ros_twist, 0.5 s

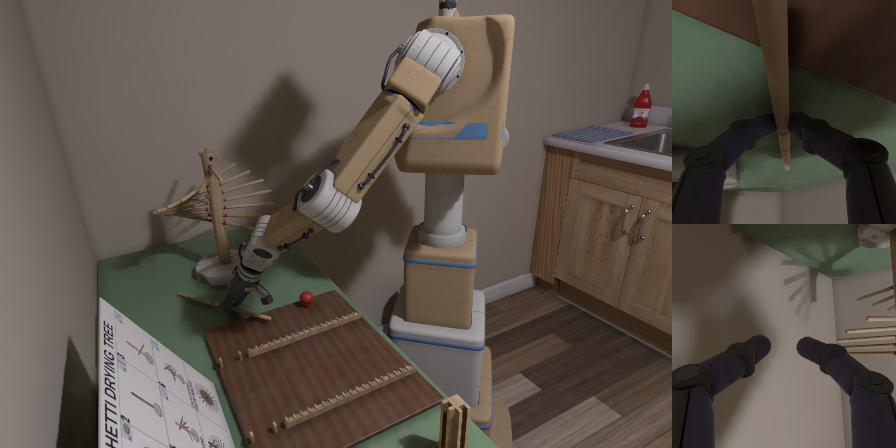R 359 -256 285, 89 11 -44, -7 99 11, 19, tips 0 -18 146, 0 17 147. L 503 284 24, 54 -13 -83, 24 97 0, 4, tips 0 10 146, 0 -11 146. Base. Camera -71 1108 654, 29 -87 -39, -95 -30 -5

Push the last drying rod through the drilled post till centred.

right_twist: {linear: {x: -0.001, y: 0.000, z: 0.000}, angular: {x: 0.00, y: 0.00, z: 0.00}}
right_gripper: {position: 0.019}
right_thumb: {thumb_x: 0.000, thumb_y: 0.000, thumb_z: 0.000}
right_index: {index_x: 0.000, index_y: 0.000, index_z: 0.000}
left_twist: {linear: {x: 0.000, y: 0.000, z: 0.048}, angular: {x: -0.03, y: -0.15, z: 0.00}}
left_gripper: {position: 0.000}
left_thumb: {thumb_x: 0.000, thumb_y: 0.000, thumb_z: 0.000}
left_index: {index_x: 0.000, index_y: 0.000, index_z: 0.000}
cmd_vel: {linear: {x: 0.000, y: 0.000}, angular: {z: 0.000}}
